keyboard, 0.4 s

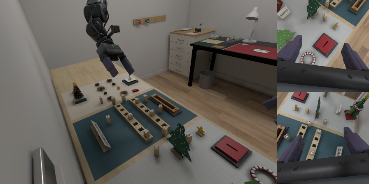R -76 223 521, 49 65 -58, -51 -32 -80, 94. L 372 296 319, -69 69 22, 42 14 90, 94. Base. Camera 505, -4 52 85, 100 7 0

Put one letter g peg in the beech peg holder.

R> a2 f2 w3 i1 e2 l1 x40 L> a2 f3 w3 i3 q2 l1 x40 B 0 -1 0.0
